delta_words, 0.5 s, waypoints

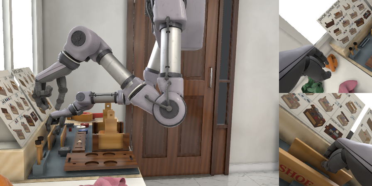R -426 367 1377, -33 94 -6, -93 -34 -16, 2, tips 15 38 124, 21 55 125, 5 55 125, -12 42 57, -27 39 53. L -264 145 853, 0 100 0, 100 0 -10, 21, tips 15 -29 124, 22 -65 125, 5 -65 125, -11 -40 66, -27 -38 59. Base. Camera 438, 0 12 99, 100 -2 0

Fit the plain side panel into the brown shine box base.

R right 4 up 47 away 1 tipaway 0 close 2t506537480i498481490m500480488r500500500l500501498 L right 0 tipaway 0 open 1t500500500i500499500m500500500r500500500l500500500 B500501500
